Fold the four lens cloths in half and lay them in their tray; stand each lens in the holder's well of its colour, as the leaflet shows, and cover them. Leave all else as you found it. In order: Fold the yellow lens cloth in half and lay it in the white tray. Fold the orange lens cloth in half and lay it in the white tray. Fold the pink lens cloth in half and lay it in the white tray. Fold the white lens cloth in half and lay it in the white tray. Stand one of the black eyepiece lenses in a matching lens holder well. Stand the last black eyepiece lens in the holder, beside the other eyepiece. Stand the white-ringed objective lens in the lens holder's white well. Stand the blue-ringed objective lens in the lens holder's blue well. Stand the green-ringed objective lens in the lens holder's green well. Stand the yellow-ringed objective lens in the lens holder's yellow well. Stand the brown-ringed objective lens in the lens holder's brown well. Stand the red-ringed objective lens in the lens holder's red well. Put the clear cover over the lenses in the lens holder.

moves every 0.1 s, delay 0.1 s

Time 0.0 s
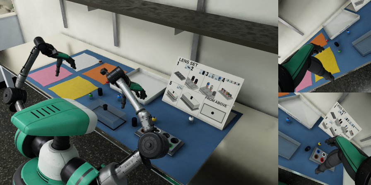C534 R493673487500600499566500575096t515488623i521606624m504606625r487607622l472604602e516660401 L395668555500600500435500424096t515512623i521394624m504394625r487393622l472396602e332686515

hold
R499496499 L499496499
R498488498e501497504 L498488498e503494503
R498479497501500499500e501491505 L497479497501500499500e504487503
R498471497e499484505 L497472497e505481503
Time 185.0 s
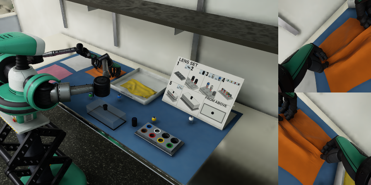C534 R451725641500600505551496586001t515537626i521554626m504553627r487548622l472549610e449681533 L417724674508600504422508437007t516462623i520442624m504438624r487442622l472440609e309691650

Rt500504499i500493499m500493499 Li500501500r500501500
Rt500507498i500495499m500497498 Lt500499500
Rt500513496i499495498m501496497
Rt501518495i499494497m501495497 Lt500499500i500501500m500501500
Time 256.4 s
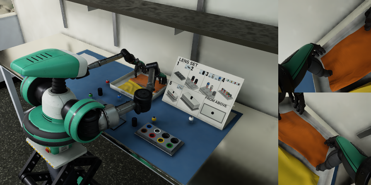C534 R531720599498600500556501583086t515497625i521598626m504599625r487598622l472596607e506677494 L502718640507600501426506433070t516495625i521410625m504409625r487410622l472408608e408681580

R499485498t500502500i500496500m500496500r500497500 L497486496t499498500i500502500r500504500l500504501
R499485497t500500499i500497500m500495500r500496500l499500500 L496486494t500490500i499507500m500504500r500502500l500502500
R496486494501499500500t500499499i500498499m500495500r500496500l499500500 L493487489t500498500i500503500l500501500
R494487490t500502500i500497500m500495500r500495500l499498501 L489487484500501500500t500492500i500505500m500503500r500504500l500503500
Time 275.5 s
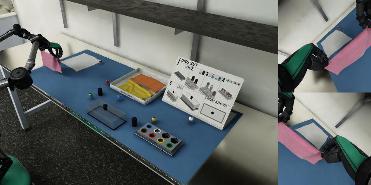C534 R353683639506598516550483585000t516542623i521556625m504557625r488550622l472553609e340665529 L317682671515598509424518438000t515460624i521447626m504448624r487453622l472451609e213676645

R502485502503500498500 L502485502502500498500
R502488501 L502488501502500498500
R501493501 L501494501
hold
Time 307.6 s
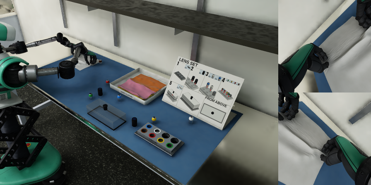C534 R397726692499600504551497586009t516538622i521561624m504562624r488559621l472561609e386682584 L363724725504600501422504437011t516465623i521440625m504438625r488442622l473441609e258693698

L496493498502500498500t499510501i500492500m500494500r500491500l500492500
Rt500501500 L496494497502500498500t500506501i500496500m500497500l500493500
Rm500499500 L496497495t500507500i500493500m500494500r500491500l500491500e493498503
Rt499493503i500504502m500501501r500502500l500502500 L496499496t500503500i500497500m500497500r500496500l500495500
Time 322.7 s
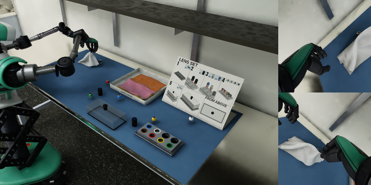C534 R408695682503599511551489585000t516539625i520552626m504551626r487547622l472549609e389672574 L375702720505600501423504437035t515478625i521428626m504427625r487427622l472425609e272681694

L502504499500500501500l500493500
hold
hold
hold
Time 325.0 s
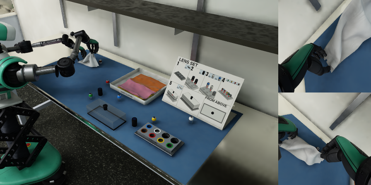C534 R408695681503599510551490585000t516539625i520552626m504551626r487547622l472549609e389672573 L377722709500600504425503434037t515479625i521427626m504427625r487425622l472423609e273690692

Li500499500
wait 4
L499499500
hold
hold
hold
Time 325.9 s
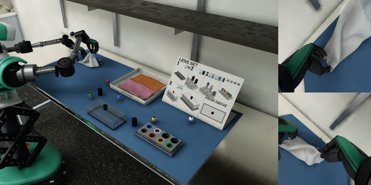C534 R408695681503599510551490585000t516539625i520552626m504551626r487547622l472549609e389672573 L377722709500600504425503434039t515480625i521426626m504426625r487425622l472423609e273690692

L500502499t500502500i500499500m500499500l500499500
L500504499
L500505499500501501500
L500504500
L500503500
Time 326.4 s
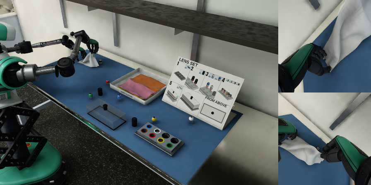C534 R408695681503599510551490585000t516539625i520552626m504551626r487547622l472549609e389672573 L377724708499600504424502435041t515482625i521425626m504425625r487425622l472423609e273690691

L500503499t500502500i500498500m500498500r500498500l500498500
L499502498500499500500t500502500i500497500r500497500l500497500
L498502498500498500500i500496500
L498502498500498500500t500505500i500494500m500497500r500496500l501497500
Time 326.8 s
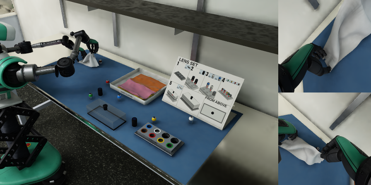C534 R408695681503599510551489585000t516539625i520552626m504551626r487547622l472549609e389672573 L377724708500600504425503434044t515483625i521424625m504423625r487423622l472420609e273691692

R500500500 L498502498500498500500m500498500r500498500l501499500
L498502497t501509500i500492500m500495500r500496500l500496500
L497502497500498501500t501507500i500495500m500498500r500499500l500498500
L497502497t501511500i500492500m500495500r500495500l500495500
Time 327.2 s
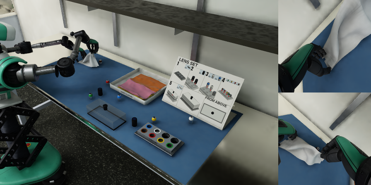C534 R408695681503599510551490585000t516539625i520552626m504551626r487547622l472549609e389672573 L376724707500600505426503433052t515486624i521418625m504419625r487419622l472417609e273691692

L497501497t501509500i500495500m500498500r500498500l500498500
L497501498499498500500t501511499i500492499m500495500r500494500l501497500
L498501498t501509499
L499501498500499500500m500497500
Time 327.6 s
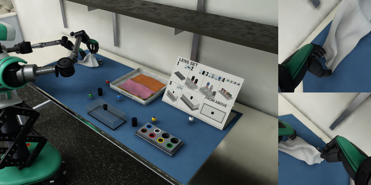C534 R408695681503599510551490585000t516539625i520552626m504551626r487547622l472549609e389672573 L375724706500600504428502431070t516497624i521409625m504414625r487413622l473412609e272691692

Ll500498500
Lt500496501i500504501m500501500r500504500l499502500
Lt500488501i500509501m500503500r500506500l499505500
Lt500482500i500511501m500505499
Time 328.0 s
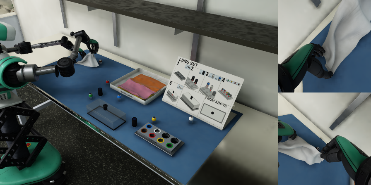C534 R408695681503599510551490585000t516539625i520552626m504551626r487547622l472549609e389672573 L375724706499600504428503431071t515498624i521409625m504414625r487414622l473413610e272691692

Lt500482499i500510500
Lt500489500i500507500m500505500r500504500l500503500
Lt500494499i500507499m500506500r500507500l500507500
Lt500498500i500506500m500506500r500508500l500507500
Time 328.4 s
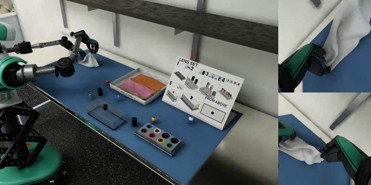C534 R408695681503599510551490585000t516539625i520552626m504551626r487547622l472549609e389672573 L375724706500600504428503431046t515481624i521420625m504421625r487421622l472420609e272691692

Lt500499500i500505500r500507500l500506500
Lm500503500r500505500l500505500
Lr500504500
Lt500501500i500502500m500502500l500503500
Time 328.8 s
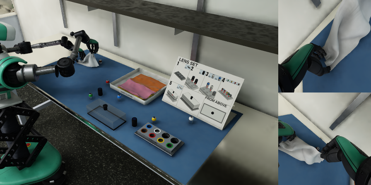C534 R408695681503599510551490585000t516539625i520552626m504551626r487547622l472549609e389672573 L375724706500600504428503431041t515481624i521424625m504426625r487429622l472427609e272691692

Lr500502500
Li500502500
Lm500501500l501501500
Lr500501500
hold
Ll500501500
Lr500499500l499500500
Lt500502500i500499500m500498500r500495500l500496500
Lt500504500i500497500m500495500r500491500l500491500
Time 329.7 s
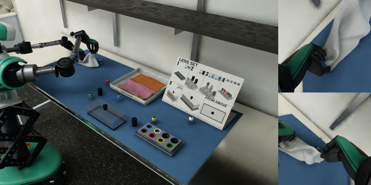C534 R408695681503599510551490585000t516539625i520552626m504551626r487547622l472549609e389672573 L375724706499600504428503431039t515481624i521425625m504428625r487431622l472429609e272691692

Lm500494500r500491500l500490500
Lt500504501i500496501m500496501l500494500
Lt500504501
Lt500507500i501493500m500497500r500496500l500497500
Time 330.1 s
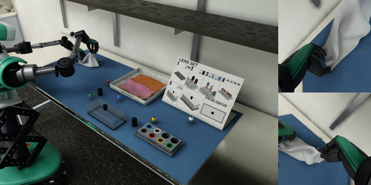C534 R408695681503599510551489585000t516539625i520552626m504551626r487547622l472549609e389672573 L375724706500600504428503431045t515483624i521424626m504421625r487421622l472419609e272691692

Lt500507500i501492500m500497500l500497500
Lt500507500i501492500
Li500495500
Lt500509500i500493499m500497500r500497500l500497500
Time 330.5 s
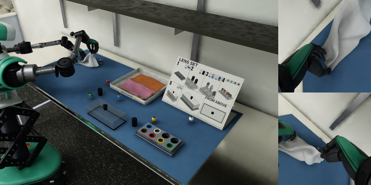C534 R408695681503599510551490585000t516539625i520552626m504551626r487547622l472549609e389672573 L375724706499600504428503431055t515488624i521416626m504419625r487418622l472416609e272691692

hold
Lt500508500i500497500
L499501500t500507500i500502501
Lt500509500i500501501m500496500r500497500l501499500
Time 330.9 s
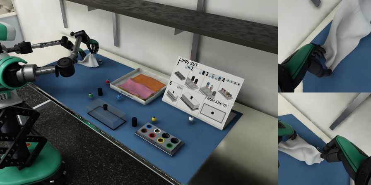C534 R408695681503599510551490585000t516539625i520552626m504551626r487547622l472549609e389672573 L375724706499600504428503431064t515493624i521412625m504416625r487415622l472413609e272691692

Lt500509499
L499501499t500509499i499498500m500495500r500495500l500496499
L499501498500499500500i499498500l500496499
L498501498t501506499i499495499m500496500r500495500l500494498
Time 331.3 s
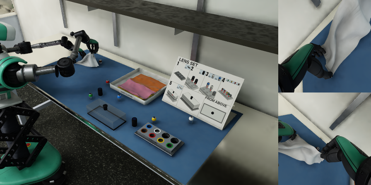C534 R408695681503599510551490585000t516539625i520552626m504551626r487547622l472549609e389672573 L375724705500600504428503430076t515502624i521411626m504411625r487411622l472410609e272691692

L498501498t501502500i500495499
L498500498500499501500t500500501i500493500m500495500r500495500l500496498
L498500498t500498501i500494500
L498500498500499500500t500501501i500493500m500495500r500496500l500496498
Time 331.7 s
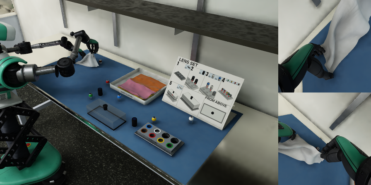C534 R408695681503599510551490585000t516539625i520552626m504551626r487547622l472549609e389672573 L374724705499600504429502430083t515503624i521404625m504406625r487405622l473405607e272691692

L498500498t500501500i500495499l500497499
L498500498500499500500t500503500i500493499m500496500r500496500l500496499
L498500498
L498499497t500503500i500499500m500497500r500496500
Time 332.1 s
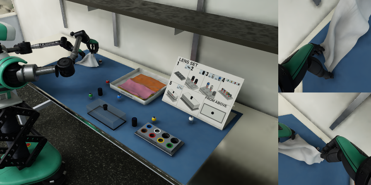C534 R408695681503599510551490585000t516539625i520552626m504551626r487547622l472549609e389672573 L373725704499600504430502429092t515506624i521396624m504401625r487401622l473401605e271692692

L498499498i500503501l500498499
hold
hold
L500497500i500501500
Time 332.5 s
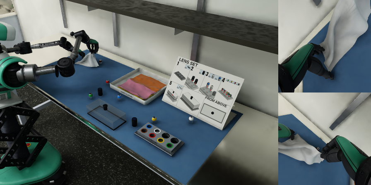C534 R408695681503599510551490585000t516539625i520552626m504551626r487547622l472549609e389672573 L373725703499600504430502429093t515507624i521399625m504400625r487399622l473400605e271692692

L500494500
L500492499
L500492499
L500493500
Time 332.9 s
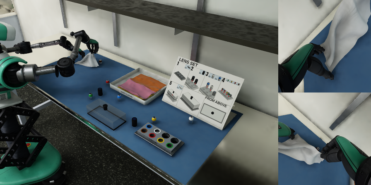C534 R408695681503599510551490585000t516539625i520552626m504551626r487547622l472549609e389672573 L373722703499600504430502429093t515507624i521399625m504400625r487399622l473400605e271691692

hold
hold
hold
L501499500t500498500i500501500r500503500l500502501
L503498501499501499500t500492502i500505501m500502500r500506500l500504502
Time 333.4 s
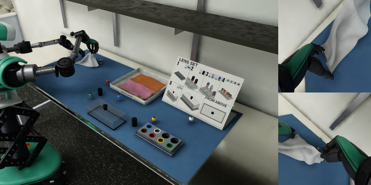C534 R408695681503599510551490585000t516539625i520552626m504551626r487547622l472549609e389672573 L373721703499600504430502429092t515507625i521400625m504400625r487399622l473400605e272690692

L504497502499502499500t500499500i500503500r500501500l500501501
L504497502500502499500t500497499i500505500m500505500r500504500l500504502
L504498502500502499500t500500499m500505500r500504500
L504498502500502499500t500498499i500504500m500505500r500503499l500504502
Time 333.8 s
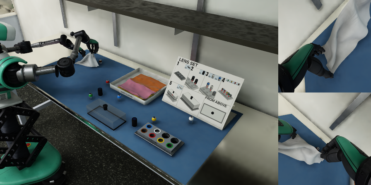C534 R408695681503599510551490585000t516539625i520552626m504551626r487547622l472549609e389672573 L375720704500600504428503431082t515502625i521406625m504404625r487405622l473405607e272690692

L504498502499502499500t500496500i500504500m500505500r500504500
L504498502500502499500t500495500i500505500m500505500r500504500l500504501
L504499502500502499500t500495500i500504500m500505500r500505500
L504500501t500495500i500505500m500505500r500505500l500504501
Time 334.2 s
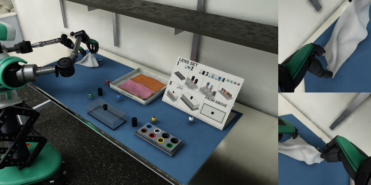C534 R408695681503599510551490585000t516539625i520552626m504551626r487547622l472549609e389672573 L376720705501600503426503433072t515498624i521411625m504410625r487410622l473410609e273690692

L504500501500501499500t500495500m500505500r500505500
L504500502500502499500t500495500i500505500m500505500r500505500l500504500
L504499502t500496500m500504500r500504500l500503500
L504500502499501499500t500496500i500505500m500505500r500505500l500504500
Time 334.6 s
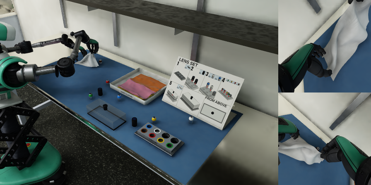C534 R408695681503599510551490585000t516539625i520552626m504551626r487547622l472549609e389672573 L378720706503600503425504434060t515492624i521417625m504416625r487416622l473415609e274690691

L504500501499501499500t500496500
L504500501500502499500t500496500i500505500m500505500r500505500l500504500e501497501
L505500501500502499500t500496500m500503500
L504500502500501499500t500496500i500504500m500504500r500504500l500504500
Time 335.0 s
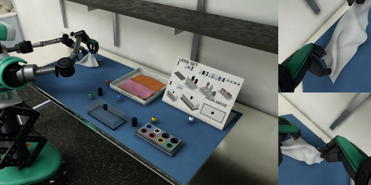C534 R408695681503599510551490585000t516539625i520552626m504551626r487547622l472549609e389672573 L380720706504600502423504436050t515487624i521422625m504422625r487421622l473419609e274689691

L504501501500501499500t500496500
L504501501500501499500t500496500i500503500m500503500r500503500l500503500
L504504500m500501500
L502506499t500490498i500506499m500503499r500507500l500507500
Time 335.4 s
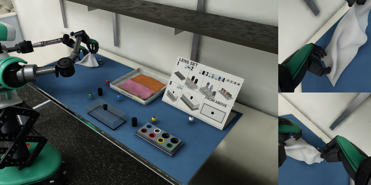C534 R408695681503599510551490585000t516539625i520552626m504551626r487547622l472549609e389672573 L382721707505600502423505437042t515482624i521426625m504425625r487425622l473423609e275689690

L501508499t500498500i500501500m500501500r500501500l500501500
L500508499t500497500i500502500m500502500r500503500l500503500
L500507500t500495500i500504500m500503500r500504500l500504500
L500505500t500495500i500504500l500505500
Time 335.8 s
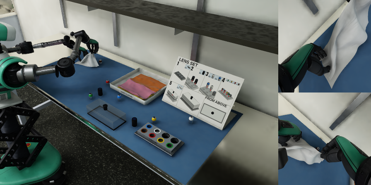C534 R408695681503599510551490585000t516539625i520552626m504551626r487547622l472549609e389672573 L382724706505600502423505437034t515478624i520429625m504428625r487429622l472427609e275691690

Lt500497500r500505500l500504500
Lt500498500m500502500r500504500l500504500
Lt500499500
Lr500502500
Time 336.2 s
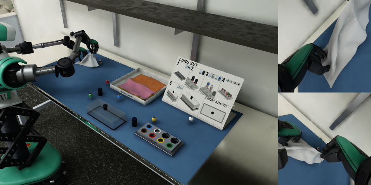C534 R408695681503599510551489585000t516539625i520552626m504551626r487547622l472549609e389672573 L382724706505600502423505437030t515476624i520431625m504431625r487435622l472433609e276691690

Li500501500m500501500l500502500
Ll500501500
L501503501t500501500i501499500m500499500r500496500l500497500
L501503502r500494500l500494500
L501503503i500498500r500494500l500493500
L501503503t500497500i500501500r500502500l500501500
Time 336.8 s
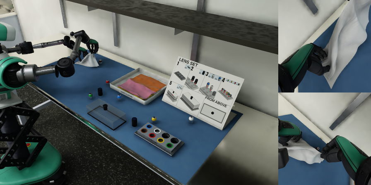C534 R408695681503599510551489585000t516539625i520552626m504551626r487547622l472549609e389672573 L383724707505600502423505437032t515478624i521431625m504430625r487430622l472429609e276691690

L502503503t500492499i500504499m500502500r500505500l500505500
Lt501489498i500505499
L502503503
Li500502500m500502500r500502500l500502500
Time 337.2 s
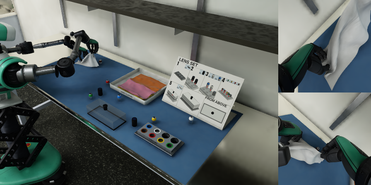C534 R408695681503599510551490585000t516539625i520552626m504551626r487547622l472549609e389672573 L383724708505600502423505437021t516470623i521435624m504432625r487435622l472433609e277690689

L501501502t500496500i500502500
L501501502r500502500
Lt500498500i500502500m500501500r500502500l501502500
Lt500497499i500502500m500501500r500502500l501503500
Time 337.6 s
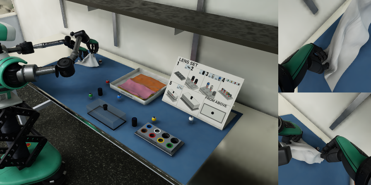C534 R408695681503599510551489585000t516539625i520552626m504551626r487547622l472549609e389672573 L384724708505600502423505437015t516467623i521438624m504435624r487438622l472436609e277690689

Lm500501500r500502500
Li500502500r500502500
Lt500499500
Lt500500501i500501500l500501500
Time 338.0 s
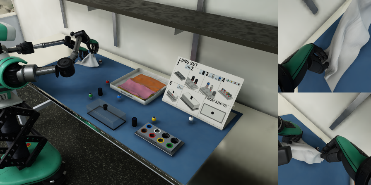C534 R408695681503599510551490585000t516539625i520552626m504551626r487547622l472549609e389672573 L384724708505600502423505437012t516464623i521439624m504436624r487440622l473438609e277690689

Lt500501501m500501501r500501500
Lt500502501i499500500
Lt499503501r500501500l500501500
Li500499501r500501500
Lt499503501r500501500l500501500
Lr500501500l500501500
Lr500501500l500501500
Lm500501500r500501500l500501500
L499501500498500502500
L499500500494500507500t500503500i500498500m500499500r500497500l500497500
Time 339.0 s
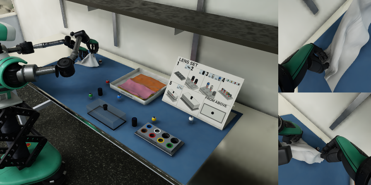C534 R408695681503599510551490585000t516539625i520552626m504551626r487547622l472549609e389672573 L384724708505600502423505437014t515467624i521439625m504437625r487443622l473441609e277690689

L499499499491500511500t500506500i500494500m500496500r500491500l500492500
L500499499490500512500t500506500i500494500m500495500
L499500498492501510500t500505500i500494500m500495500r500492500l500492500
L498500497495501506500t500505501i500493501m500494501r500494500l500493500
